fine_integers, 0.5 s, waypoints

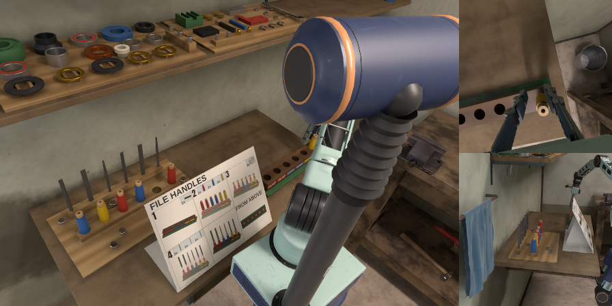R 432 -539 100, 17 2 -99, 11 -99 0, 41. Base. Camera -199 480 942, 57 -50 -65, -60 -80 9
43237,-53880,9989,-31173,-1734,-2676,4146,0,0,0

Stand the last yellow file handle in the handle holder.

47087,-36027,14046,-31110,-1765,-2762,4147,-2,-7,3
